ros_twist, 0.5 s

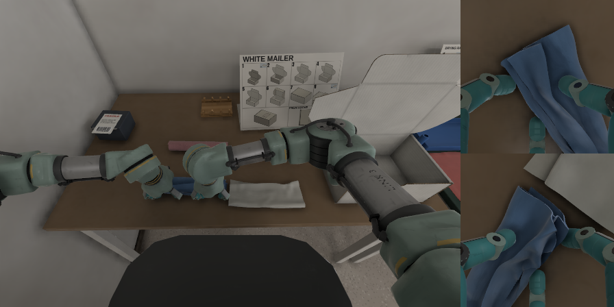R 443 63 22, 25 0 -97, -97 1 -25, 50, tips 0 -33 147, 29 17 147, -29 17 146. L 444 212 23, 25 0 -97, 97 0 25, 50, tips 0 33 147, 29 -16 146, -29 -17 146. Base. Head 0 50. Camera 103 2 625, 64 0 -77, 0 -100 0

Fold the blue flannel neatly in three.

right_twist: {linear: {x: -0.021, y: 0.002, z: 0.010}, angular: {x: 0.01, y: 0.19, z: 0.00}}
right_gripper: {position: 0.050}
right_thumb: {thumb_x: 0.000, thumb_y: 0.000, thumb_z: 0.000}
right_index: {index_x: 0.000, index_y: 0.000, index_z: 0.000}
right_middle: {middle_x: 0.000, middle_y: 0.000, middle_z: 0.000}
left_twist: {linear: {x: -0.023, y: 0.000, z: 0.010}, angular: {x: 0.01, y: 0.19, z: 0.00}}
left_gripper: {position: 0.050}
left_thumb: {thumb_x: 0.000, thumb_y: 0.000, thumb_z: 0.000}
left_index: {index_x: 0.000, index_y: 0.000, index_z: 0.000}
left_middle: {middle_x: 0.000, middle_y: 0.000, middle_z: 0.000}
cmd_vel: {linear: {x: 0.000, y: 0.000}, angular: {z: 0.000}}
head: {pan: 0.00, tilt: 0.00}
